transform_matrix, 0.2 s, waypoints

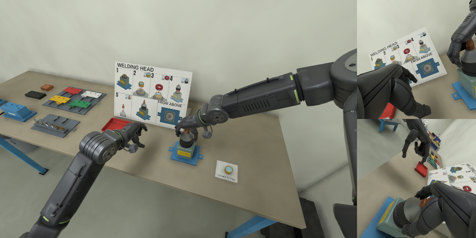R 504 -82 124, 0 -1 -100, 52 85 -1, 57, tips 13 4 105, 20 74 105, 5 75 105, -8 34 55, -18 33 49. L 505 89 141, 20 -36 -91, -95 16 -28, 37, tips 13 -5 105, 12 -73 106, 5 -37 63, -9 -34 56, -18 -33 50. Base. Head -6 45. Camera 135 -8 604, 70 -7 -71, -11 -99 0
right matrix: -0.854 0.520 0.002 0.504 0.520 0.854 -0.012 -0.082 -0.008 -0.009 -1.000 0.124; gripper: 0.057; thumb: 0.013 0.004 0.105; index: 0.020 0.074 0.105; middle: 0.005 0.075 0.105; ring: -0.008 0.034 0.055; little: -0.018 0.033 0.049
left matrix: -0.246 -0.948 0.203 0.505 -0.917 0.160 -0.365 0.089 0.313 -0.276 -0.909 0.141; gripper: 0.037; thumb: 0.013 -0.005 0.105; index: 0.012 -0.073 0.106; middle: 0.005 -0.037 0.063; ring: -0.009 -0.034 0.056; little: -0.018 -0.033 0.050
base: 0.000 0.000 0.000
head: -0.105 0.787

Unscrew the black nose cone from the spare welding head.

right matrix: -0.673 0.739 -0.006 0.502 0.739 0.673 -0.003 -0.081 0.002 -0.007 -1.000 0.125; thumb: 0.013 0.005 0.105; middle: 0.005 0.074 0.105; little: -0.017 0.033 0.050
left matrix: -0.246 -0.948 0.203 0.505 -0.917 0.160 -0.364 0.089 0.313 -0.276 -0.909 0.141
base: 0.000 0.000 -0.001
